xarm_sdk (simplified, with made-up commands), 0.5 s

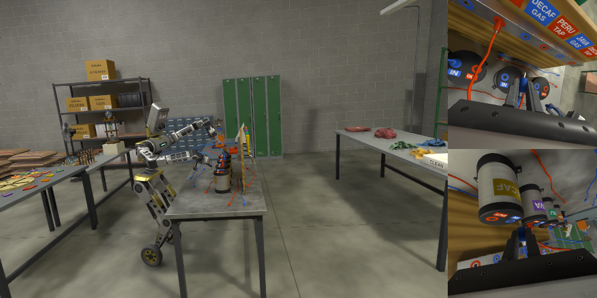R 602 -141 968, 26 77 -58, -95 31 -1, 15. L 600 92 1097, 56 -12 -82, 30 -89 33, 15. Base. Camera 1360 -1930 1500, -33 92 -21, 94 32 -7
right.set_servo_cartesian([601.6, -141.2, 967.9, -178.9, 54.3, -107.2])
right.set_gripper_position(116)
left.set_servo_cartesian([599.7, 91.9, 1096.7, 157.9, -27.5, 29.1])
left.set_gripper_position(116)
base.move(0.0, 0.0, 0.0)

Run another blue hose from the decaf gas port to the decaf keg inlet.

right.set_servo_cartesian([652.1, -81.0, 962.2, -180.3, 59.7, -109.6])
right.set_gripper_position(4)
left.set_servo_cartesian([687.4, 110.4, 1053.0, 157.6, -28.0, 26.7])
left.set_gripper_position(3)
base.move(0.2, 0.1, 0.0)
